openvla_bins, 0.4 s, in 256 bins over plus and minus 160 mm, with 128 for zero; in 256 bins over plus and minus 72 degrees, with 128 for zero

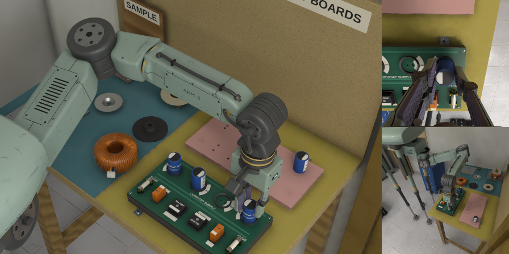R 122 157 1153, 0 70 71, 77 45 -45, 28. Base. Camera 1008, 0 -70 -71

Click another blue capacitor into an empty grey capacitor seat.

128 137 137 128 128 128 0 128 128 128
